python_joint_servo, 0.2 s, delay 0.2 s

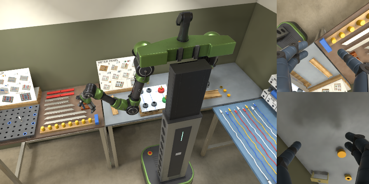R joints 38 13 86 13 -51 162, 545 -550 90, 15 -8 -98, -90 39 -17, 95, tips 0 -57 146, 12 55 147, -12 55 147. L joints 86 8 126 24 -100 153, 151 635 261, 0 0 -100, 67 74 0, 64, tips 0 41 145, 12 -40 146, -12 -40 146. Torso joints 718. Base. Camera -979 492 1423, 72 -16 -68, -23 -97 -2
right.servo_j([0.658, 0.220, 1.508, 0.234, -0.882, 2.820])
right.gripper.move(0.095)
right.move_thumb(0.000, -0.057, 0.146)
right.move_index(0.012, 0.055, 0.147)
right.move_middle(-0.012, 0.055, 0.147)
left.servo_j([1.507, 0.140, 2.201, 0.417, -1.745, 2.669])
left.gripper.move(0.064)
left.move_thumb(0.000, 0.041, 0.145)
left.move_index(0.012, -0.040, 0.146)
left.move_middle(-0.012, -0.040, 0.146)
torso.move(0.718)
base.move(0.000, 0.000, 0.000)

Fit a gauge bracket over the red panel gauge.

right.servo_j([0.660, 0.220, 1.508, 0.236, -0.882, 2.819])
right.move_thumb(0.000, -0.056, 0.145)
right.move_index(0.012, 0.056, 0.147)
left.servo_j([1.509, 0.140, 2.203, 0.419, -1.747, 2.669])
left.move_index(0.012, -0.040, 0.147)
base.move(0.049, 0.104, 0.011)
